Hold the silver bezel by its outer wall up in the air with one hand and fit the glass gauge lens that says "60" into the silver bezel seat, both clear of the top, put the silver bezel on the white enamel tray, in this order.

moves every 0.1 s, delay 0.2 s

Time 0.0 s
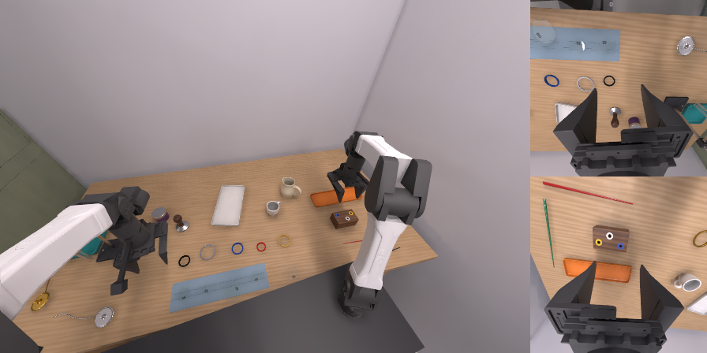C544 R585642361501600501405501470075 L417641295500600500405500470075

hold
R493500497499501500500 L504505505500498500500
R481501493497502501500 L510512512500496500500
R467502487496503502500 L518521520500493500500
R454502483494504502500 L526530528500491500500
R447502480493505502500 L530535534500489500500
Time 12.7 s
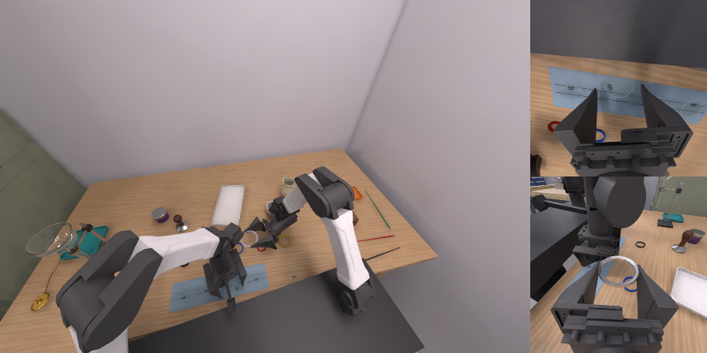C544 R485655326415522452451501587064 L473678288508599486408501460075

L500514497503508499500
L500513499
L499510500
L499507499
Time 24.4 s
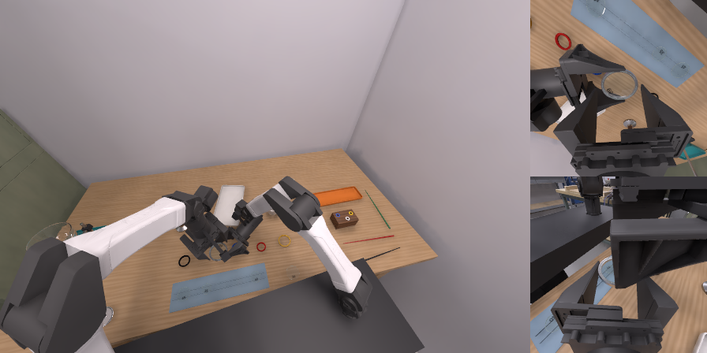C544 R459654313434521428427500568064 L460653314499599512433509426075

L500496501512499512500
L499496501511498512500
L499496501511498511500
L499497500511499510500
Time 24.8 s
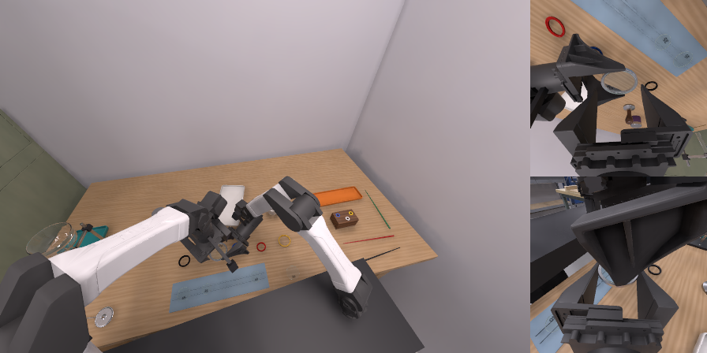C544 R459654313434521428427500568064 L460652314482595527433508426075

L499497500510499509500
L499498501507499507500
L500498501505499505500
hold
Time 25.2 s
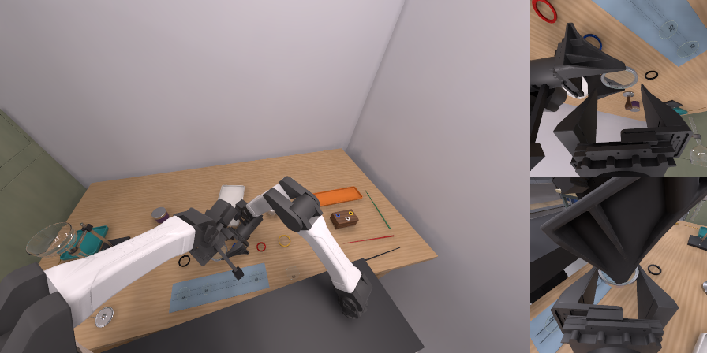C544 R459654313434521428427500568064 L460652314472589536433509427075

L500499500502500501500
hold
L500499500
hold
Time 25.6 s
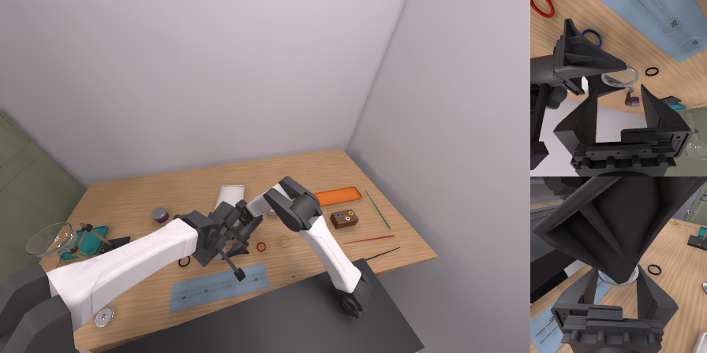C544 R459654313434521428427500568064 L460651314470587538433509427075

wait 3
L500502500500500501500
L500505499499500502500
L500508499498500502500
L500510499497499502500
L501509499498499502500
L501507500498500502500
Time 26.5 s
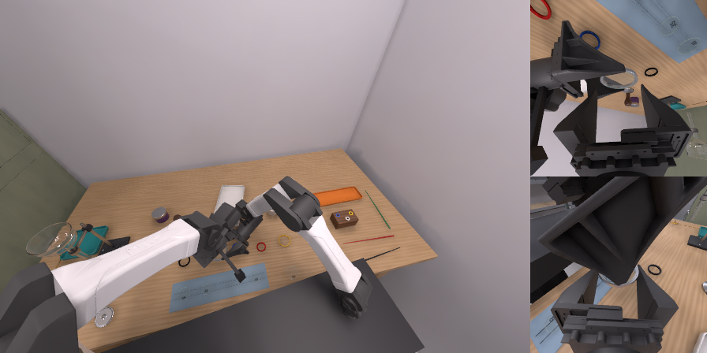C544 R459654313434521428427500568064 L460653314468588537432506427075

L501505500499500502500
L501504501
hold
hold
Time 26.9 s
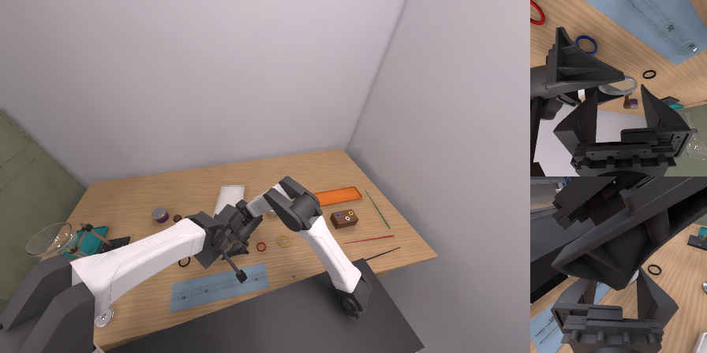C544 R459654313434521428427500568064 L460656313466588534433503426075

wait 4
L500501501500500500485
hold
L502501500
hold
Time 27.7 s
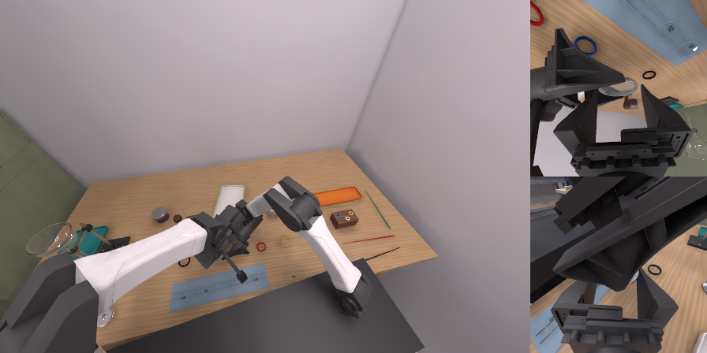C544 R459654313434521428427500568064 L460656314466588534433503426064

hold
L500501500499500501495
L500501500
hold
L500501500500500500500
hold
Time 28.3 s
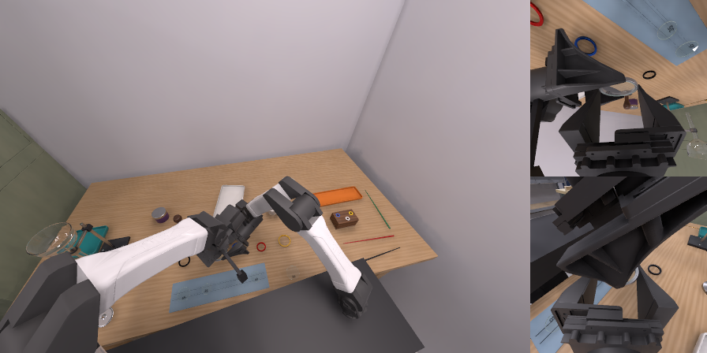C544 R459654313434521428427500568064 L460656314466588534433502426064

hold
R500499500500500501511
hold
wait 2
R503499504 L498497498
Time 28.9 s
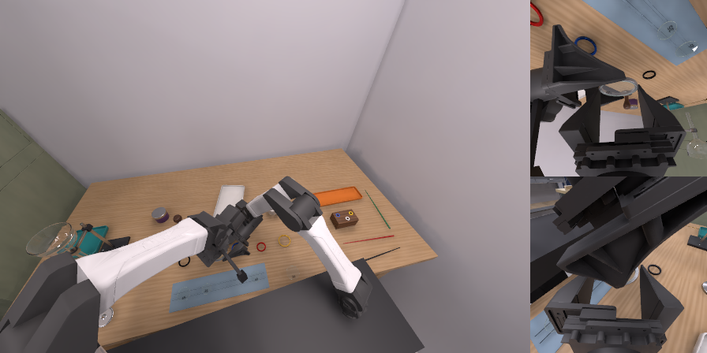C544 R459654313434521428427500568075 L460656314466588534433502426064

R510500512 L493490494500501500500
R519500518499501500500 L485485497501505500500
R528500524499505500500 L474484507502510500500
R533500523500510500500 L472490521502513501500
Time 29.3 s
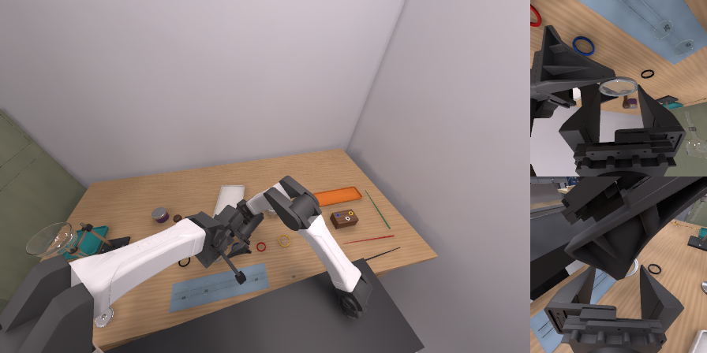C544 R464654318433521429427500569075 L456653313467588535429502429064

R534500518501514500500 L479499532502515501500
R533498511501514500500 L491506540503515500500
R530497509500514501500 L501510547503513500500
R525498508500512501500 L506512552502512500500
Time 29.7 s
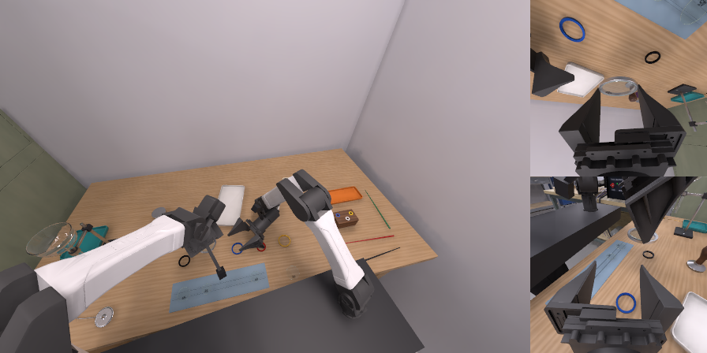C544 R476654324423521440439500579075 L448653323473587542418502442064

R519498505500509500500 L508514553502511500500
R512497503500505500500 L509515551502511500500
L511516552502512501500
L511517553502512501500
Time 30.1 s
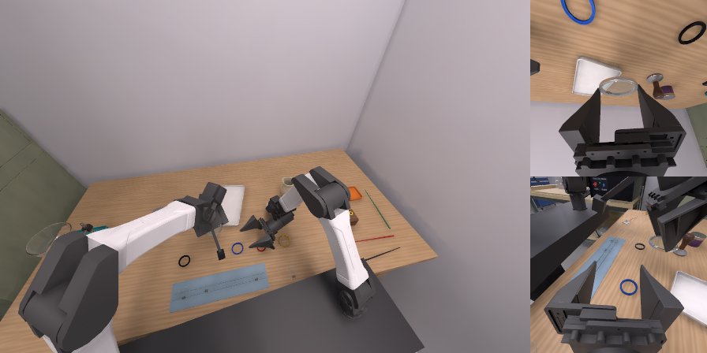C544 R484654327416521451450500586075 L452660345481586548409503458064

L510517551502511500500
L508518545502510500500
L505520540502509500500
L502519532502507500500
